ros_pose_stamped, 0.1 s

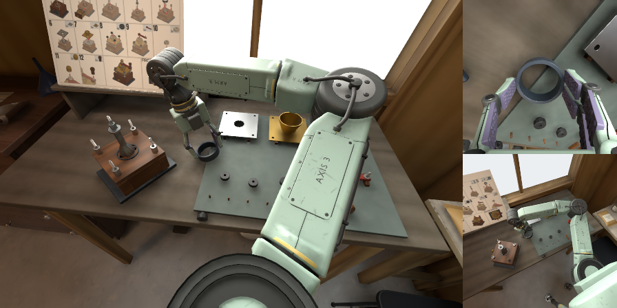R 647 143 40, -2 -26 -97, 60 -78 19, 69. Base. Camera 234 10 486, 66 9 -75, 13 -99 0
pose: {position: {x: 0.6466, y: 0.1427, z: 0.0397}, orientation: {x: 0.941, y: 0.312, z: -0.049, w: 0.120}}
gripper: {position: 0.0688}
base: {forward: 0.0000, left: 0.0000, turn_left: 0.000}

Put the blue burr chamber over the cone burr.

pose: {position: {x: 0.6452, y: 0.1461, z: 0.0497}, orientation: {x: 0.940, y: 0.316, z: -0.048, w: 0.116}}
gripper: {position: 0.0591}
base: {forward: -0.0001, left: 0.0002, turn_left: 0.000}
